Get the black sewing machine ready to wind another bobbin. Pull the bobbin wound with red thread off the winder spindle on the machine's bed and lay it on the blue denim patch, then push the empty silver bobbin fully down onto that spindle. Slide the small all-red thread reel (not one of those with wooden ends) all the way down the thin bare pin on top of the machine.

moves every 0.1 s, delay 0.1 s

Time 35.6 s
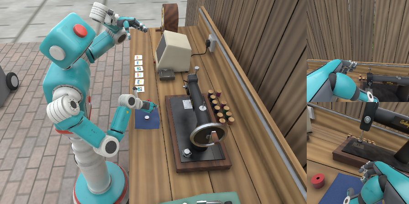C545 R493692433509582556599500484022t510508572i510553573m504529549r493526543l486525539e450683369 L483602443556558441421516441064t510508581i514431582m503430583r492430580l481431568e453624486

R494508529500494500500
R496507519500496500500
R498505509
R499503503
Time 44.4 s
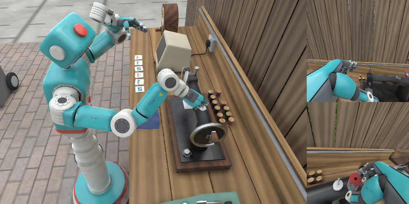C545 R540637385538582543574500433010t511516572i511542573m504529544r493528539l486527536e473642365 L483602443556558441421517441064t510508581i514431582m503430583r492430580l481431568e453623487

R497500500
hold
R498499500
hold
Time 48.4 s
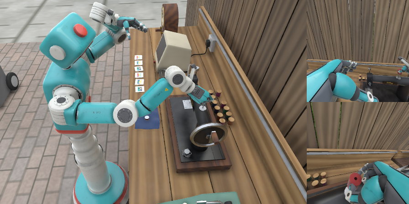C545 R546639391538582543574500433010t511516572i511543572m504529544r493528539l486527536e475638372 L483602443556558441421517441064t510508581i514431582m503430583r492430580l481431568e453623487

R498503500
R498503500
R497503500
hold
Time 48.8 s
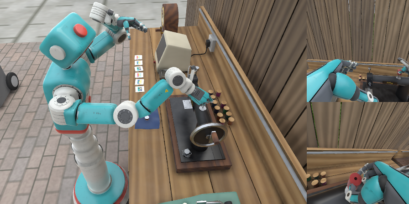C545 R546641392538582543574500433010t511516572i511543572m504529544r493528539l486527536e475639372 L483602443556558441421517441064t510508581i514431582m503430583r492430580l481431568e453623487

Rt500505498i501496499
R498500499
hold
hold
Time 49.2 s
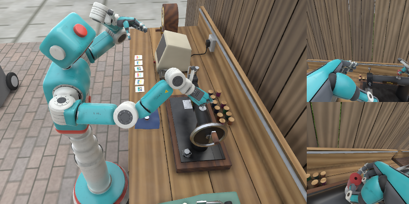C545 R546641391538582543574500433010t511516572i512543573m504529544r493528539l486527536e475639372 L483602443556558441421517441064t510508581i514431582m503430583r492430580l481431568e453623487

R498502500
R498506499
R497510499
R497512499
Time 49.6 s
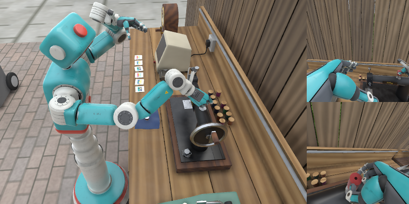C545 R546643391538582543574500433010t511516572i512543573m504529544r493528539l486527536e474640372 L483602443556558441421517441064t510508581i514431582m503430583r492430580l481431568e453623487

R498511500
R498508500
R498505499
R498503499t501503500i500496499
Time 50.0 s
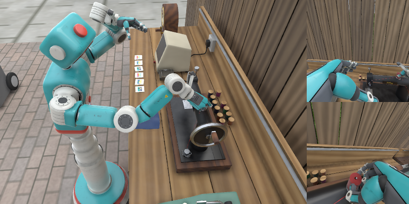C545 R546647392538582543574500433010t511516572i512543573m504529544r493528539l486527536e474644371 L483602443556558441421516441064t510508581i514431582m503430583r492430580l481431568e453623487

R498502499t500501500i500499500
Rt500499500i500501500
Rt499497500i500503500
Rt499495500i500505500
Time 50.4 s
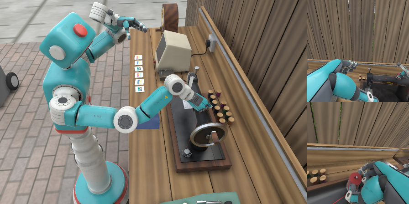C545 R546648391538582543574500433011t511515572i512544573m504529544r493528539l486527536e474644371 L483602443556558441421517441064t510508581i514431582m503430583r492430580l481431568e453623487

Rt499488500i499514499m500500502r500500501l500500501
Rt500491500i499511499m500500504r500500502
Ri499507500r500499504
R497499499t500499500m500500503r500499503l500500501
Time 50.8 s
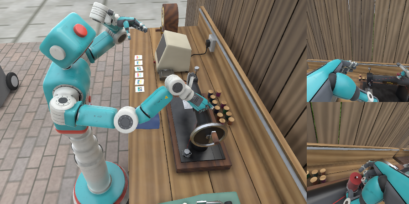C545 R546648391538582543574500433027t510505572i511556572m504528546r493528540l485527537e474644371 L483602443556558441421516441064t510508581i514431582m503430583r492430580l481431568e453623487

Rl500500501
Rl501499502
Rr500500501
hold
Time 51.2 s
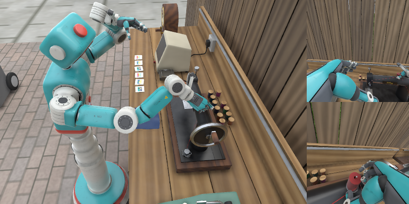C545 R546648391538582543574500433028t510505572i510557573m504528549r493527543l486526538e474644371 L483602443556558441421516441064t510508581i514431582m503430583r492430580l481431568e453623487

Rl500500501
hold
hold
R497498498
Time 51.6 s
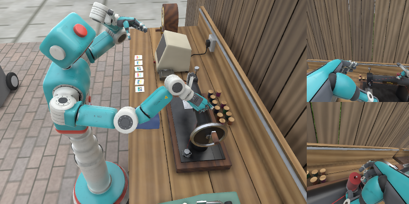C545 R546648391538582543574500433028t510505572i510557573m504528549r493527544l486526539e474644371 L483602443556558441421517441064t510508581i514431582m503430583r492430580l481431568e453623487

R495496497
R491492494
R488490493500500499500t500497501i499506502e498500489
R481489496502500498500t500491506i499513507
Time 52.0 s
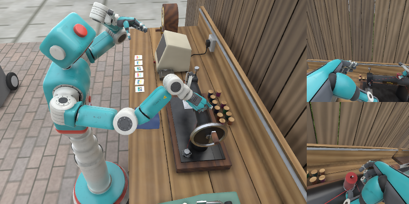C545 R544646390539582543574500433028t510505572i510557573m504528549r493527544l486526539e474645369 L483602443556558441421516441064t510508581i514431582m503430583r492430580l481431568e453623487

R474489500504500497500t501488507i500511506
R467490505506500495500
R461490510507500493500t500495502
R460491511508500493500
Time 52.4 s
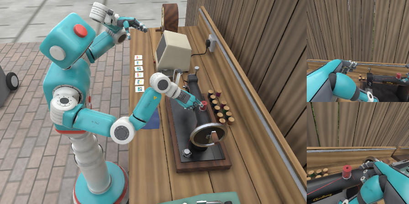C545 R533641391544576548574500432046t511493579i510569580m504528549r493527544l486526539e472649363 L483602443556558441421517441064t510508581i514431582m503430583r492430580l481431568e453623486

R463492510507500494500
R472494508505499495500
R481496506504499496500
R490498503
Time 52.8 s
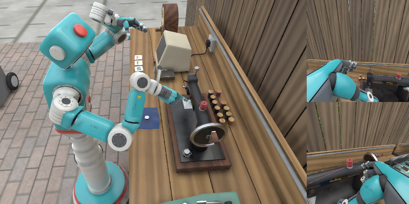C545 R520638395549568554574500433047t510492580i510569580m504528549r493527544l486526539e470655360 L483602443556558441421517441064t510508581i514431582m503430583r492430580l481431568e453624486

hold
hold
hold
hold
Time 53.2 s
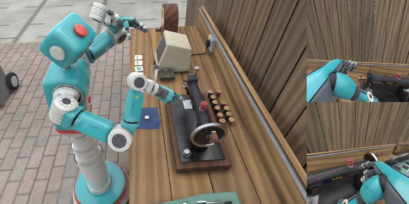C545 R518638395550567555574500433047t510492580i510569580m504528549r493527544l486526539e469656360 L483602443556558441421516441064t510508581i514431582m503430583r492430580l481431568e453624486

hold
R500499500
hold
hold
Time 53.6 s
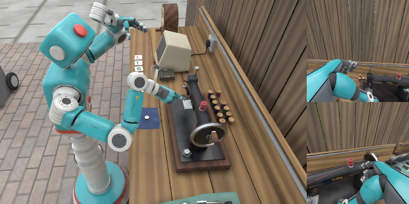C545 R519638395550567555574500433047t510492580i510569580m504528549r493527544l486526539e469656360 L483602443556558441421517441064t510508581i514431582m503430583r492430580l481431568e453624486

hold
hold
hold
hold
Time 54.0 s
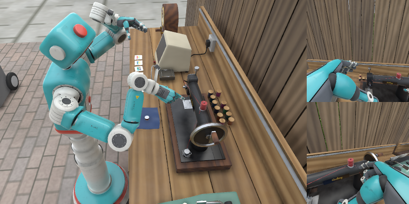C545 R519638395550567555574500433047t510492580i510569580m504528549r493527544l486526539e469656360 L483602443556558441421517441064t510508581i514431582m503430583r492430580l481431568e453624486

hold
hold
hold
hold
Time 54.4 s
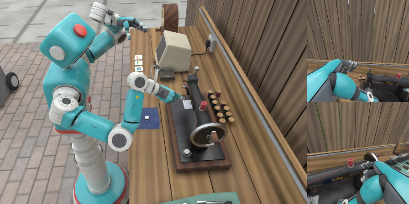C545 R519638395550567555574500433047t510492580i510569580m504528549r493527544l486526539e469656360 L483602443556558441421517441064t510508581i514431582m503430583r492430580l481431568e453624486

hold
hold
hold
hold
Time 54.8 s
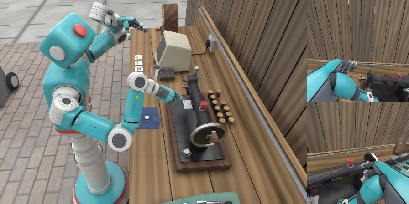C545 R519638395550567555574500433047t510492580i510569580m504528549r493527544l486526539e469656360 L483602443556558441421517441064t510508581i514431582m503430583r492430580l481431568e453624486

hold
hold
hold
hold
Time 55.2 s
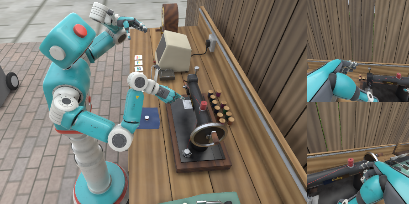C545 R519638395550567555574500433047t510492580i510569580m504528549r493527544l486526539e469656360 L483602443556558441421517441064t510508581i514431582m503430583r492430580l481431568e453624486

done
